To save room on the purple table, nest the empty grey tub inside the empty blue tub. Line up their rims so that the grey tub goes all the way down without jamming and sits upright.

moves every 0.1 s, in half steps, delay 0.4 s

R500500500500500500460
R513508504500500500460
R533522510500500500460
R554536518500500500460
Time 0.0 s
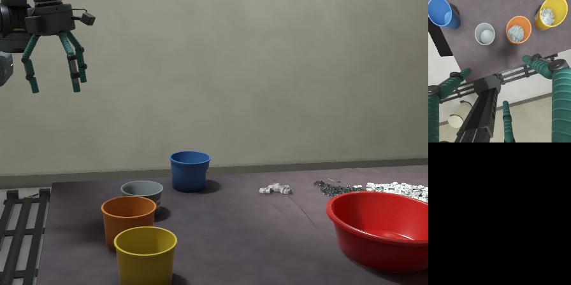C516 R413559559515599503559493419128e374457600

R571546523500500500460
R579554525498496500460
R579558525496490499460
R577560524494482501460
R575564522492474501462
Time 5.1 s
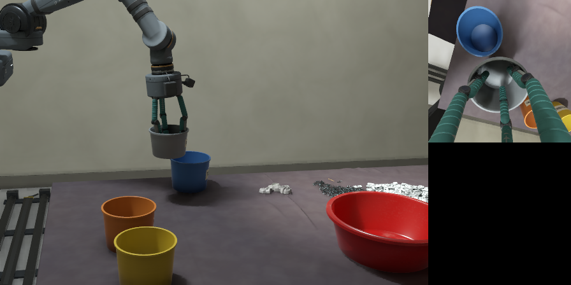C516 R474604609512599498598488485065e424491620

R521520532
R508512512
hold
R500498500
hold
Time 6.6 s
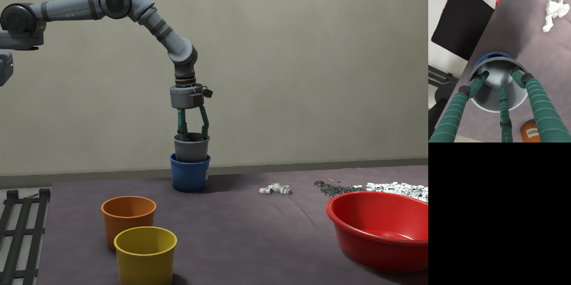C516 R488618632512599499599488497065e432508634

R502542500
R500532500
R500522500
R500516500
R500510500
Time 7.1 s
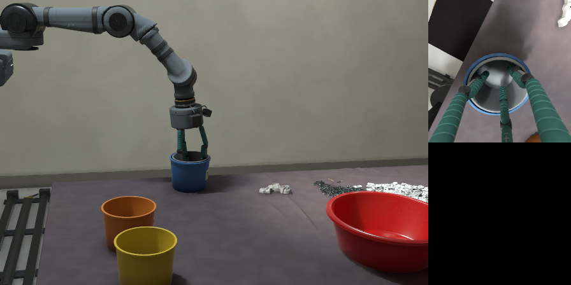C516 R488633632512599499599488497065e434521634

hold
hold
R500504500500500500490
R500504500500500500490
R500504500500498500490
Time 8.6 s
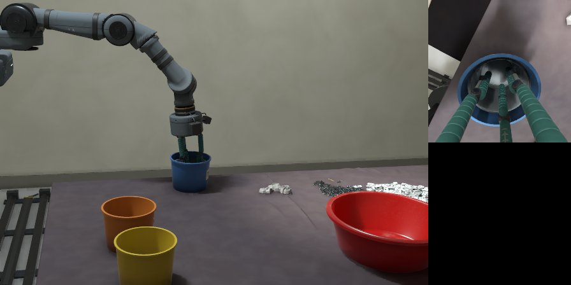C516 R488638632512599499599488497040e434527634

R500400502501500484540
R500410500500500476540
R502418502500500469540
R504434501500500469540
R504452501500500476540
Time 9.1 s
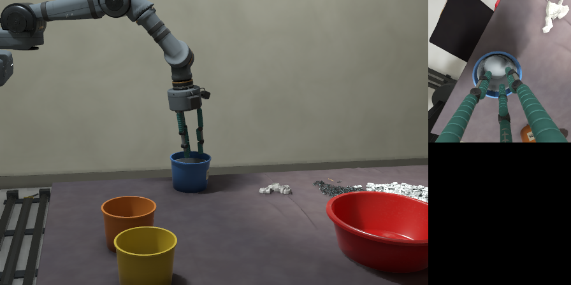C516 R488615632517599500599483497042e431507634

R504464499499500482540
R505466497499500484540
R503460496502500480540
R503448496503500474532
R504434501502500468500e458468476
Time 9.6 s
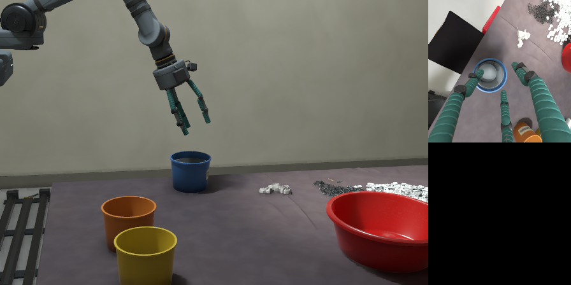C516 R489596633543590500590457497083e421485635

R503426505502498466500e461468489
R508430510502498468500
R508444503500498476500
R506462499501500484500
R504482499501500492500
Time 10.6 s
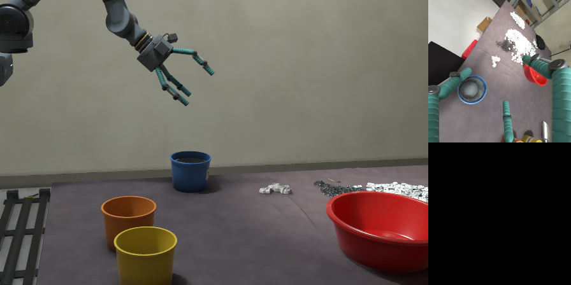C516 R491571632576566501566425497128e407471627

hold
hold
hold
hold
hold
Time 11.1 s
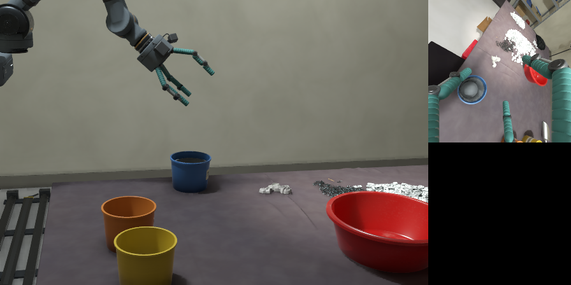C516 R491571632575566501566425497128e407471627

hold
hold
hold
hold
hold
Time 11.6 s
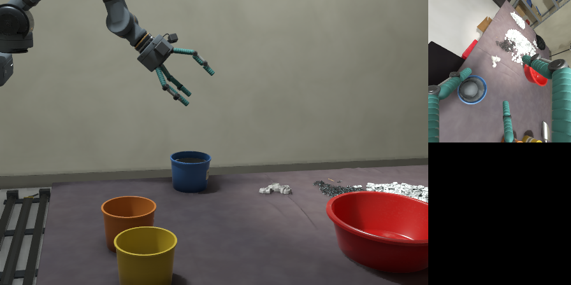C516 R491571632575566501566425497128e407471627

done
